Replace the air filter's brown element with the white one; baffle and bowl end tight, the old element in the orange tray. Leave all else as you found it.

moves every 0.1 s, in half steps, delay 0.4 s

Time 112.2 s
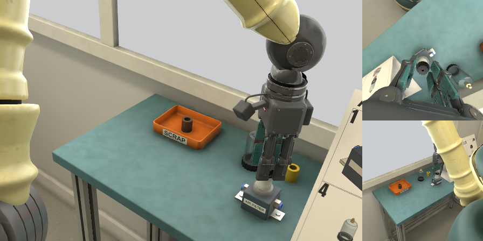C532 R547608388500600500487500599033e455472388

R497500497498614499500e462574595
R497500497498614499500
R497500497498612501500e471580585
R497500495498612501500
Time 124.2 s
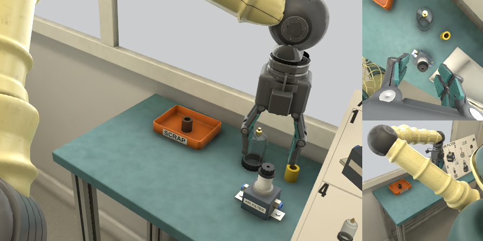C532 R547600393500600500598500479070e436508426

R502500551500394500500e520450452
R501500552500392500500e527450452
R502500551502394501500e534452449
R503504547502400501500e539456451
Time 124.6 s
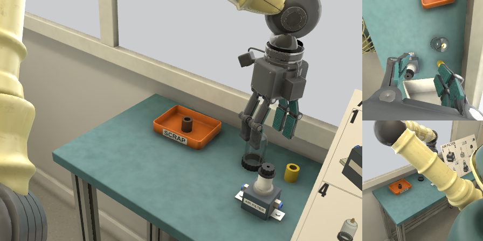C532 R548600404500600500582500557070e437496417

R503508534502428501500e533472466
R500508521502460501500
R500504508500482500500
hold
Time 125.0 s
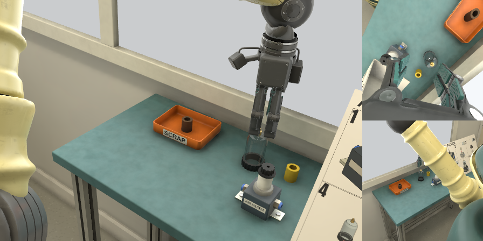C532 R548601416500600500515500599070e443486407

R498500499
hold
hold
hold
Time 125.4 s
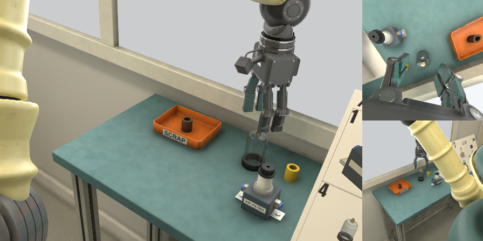C532 R549602421500600500477500597070e448482402

R500514500
R500532500
R500550500
R500562500
R498572499e533520522
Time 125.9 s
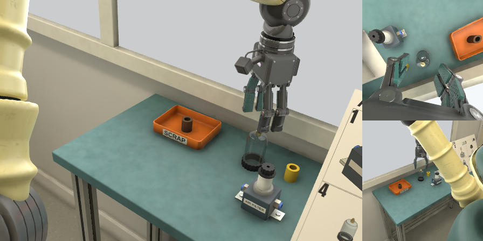C532 R549603421500600500477500597070e448482402

R498578499e536524525
R498566499e534520518
R500546500e526512512
R498528499502500499500e517508507
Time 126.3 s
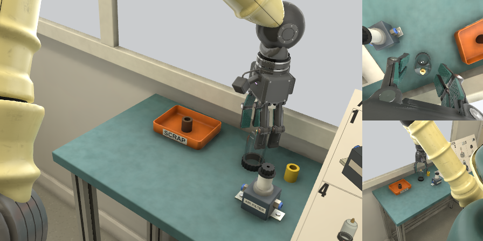C532 R549615421500600500478500597070e453484405

R498516499e509504505
R500510500e506502502
R500506500e506502502
Re502500501
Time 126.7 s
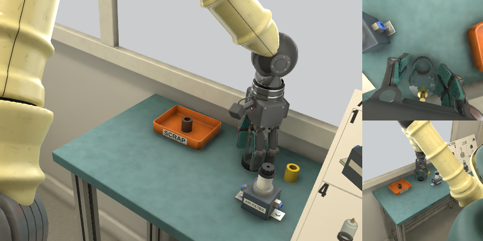C532 R549628421500600500477500597070e460489409

hold
R500498500500500500460
R500500500500500500460
R500500500500500500460
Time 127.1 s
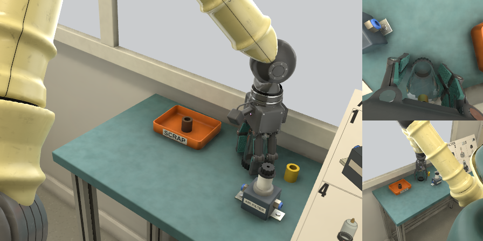C532 R549630421500600500478500597070e462489410

R498500499500500500460
R498498499500500500490
R498498499500500500490
R500500500500500500490
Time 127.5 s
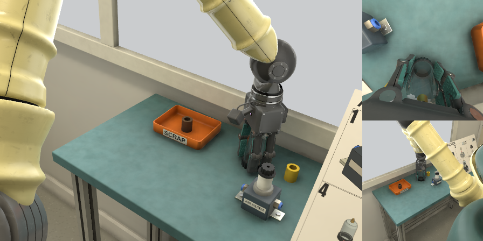C532 R549630421500600500478500597046e462489410

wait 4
R500494500
R500490500
R498486499
R499478498
R498454485
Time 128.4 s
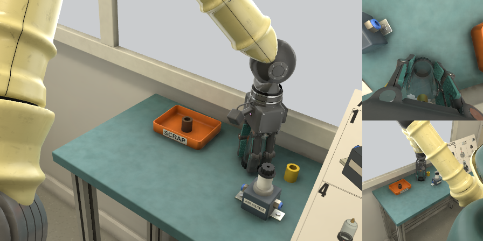C532 R549630421500600500478500597046e462489410

R498430470
R496416455e457464460
R494414442
R494420434
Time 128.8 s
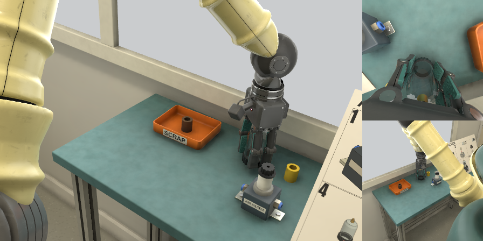C532 R549626421500600500478500597046e460488409

R497428426
R496446415e476470455
R494464413
R495484430
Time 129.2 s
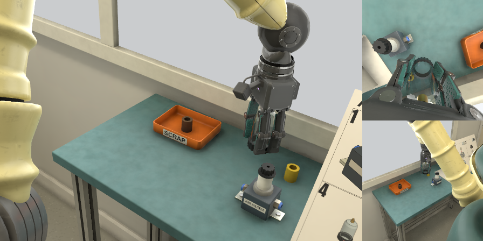C532 R548608410500600501478499597046e452480399

R497496453
R498502479
hold
hold
